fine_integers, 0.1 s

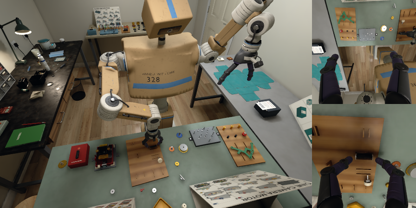R 304 -111 46, 0 -1 -100, -5 100 -1, 57, tips 0 -37 146, 0 37 146. L 299 284 477, 0 0 -100, 0 -100 0, 126, tips 0 75 146, 0 -74 147. Base. Camera 773 -179 888, -69 13 -71, 20 98 -1
30381,-11072,4553,-864,31381,-99,5718,0,-3700,14573,0,3679,14637,29854,28431,47740,31394,-6,-32,12610,0,7456,14602,0,-7407,14654,0,0,0

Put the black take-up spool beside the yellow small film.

30381,-11092,3234,-869,31351,-88,5731,0,-3719,14575,0,3712,14640,29837,28413,47747,31397,-6,-35,12610,0,7457,14601,0,-7408,14653,2,4,1
